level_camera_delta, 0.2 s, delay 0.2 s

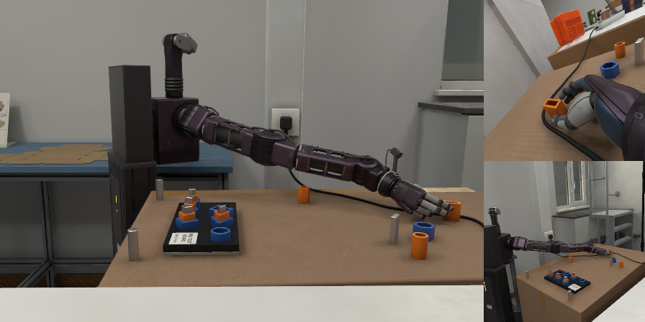R 471 290 966, 90 42 -8, -9 0 -100, 31, tips 13 18 104, 20 62 105, 5 62 105, -8 33 55, -18 33 50. Base. Camera 321, 0 19 98, 100 -1 0

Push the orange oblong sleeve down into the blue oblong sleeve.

R500500500500500500485t500507500i500491500m500492500r500500500l500500500 B500500500
